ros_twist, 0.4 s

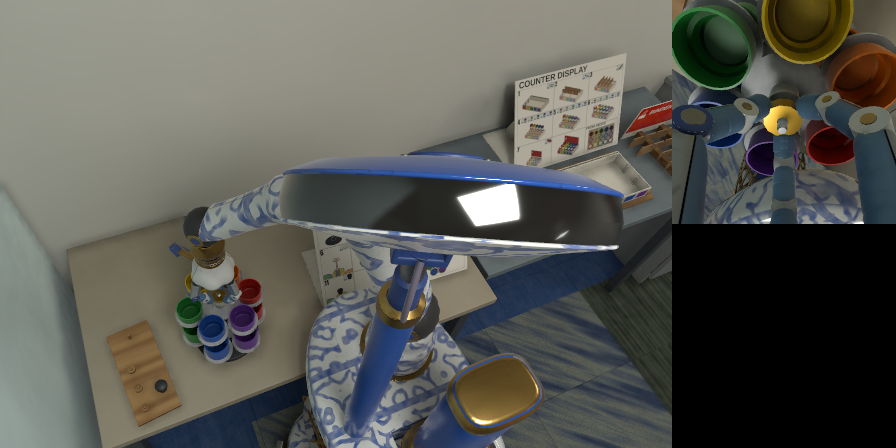R 303 324 201, -3 0 -100, 19 -98 -1, 23, tips 0 -20 146, 16 10 146, -17 10 147. Base. Camera -292 381 1298, 51 -28 -82, -39 -92 7

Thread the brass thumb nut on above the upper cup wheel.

twist: {linear: {x: 0.000, y: -0.002, z: 0.000}, angular: {x: 0.01, y: 0.01, z: -1.62}}
gripper: {position: 0.008}
thumb: {thumb_x: 0.000, thumb_y: 0.000, thumb_z: 0.000}
index: {index_x: 0.000, index_y: 0.000, index_z: 0.000}
middle: {middle_x: 0.000, middle_y: 0.000, middle_z: 0.000}
cmd_vel: {linear: {x: 0.000, y: 0.000}, angular: {z: 0.000}}
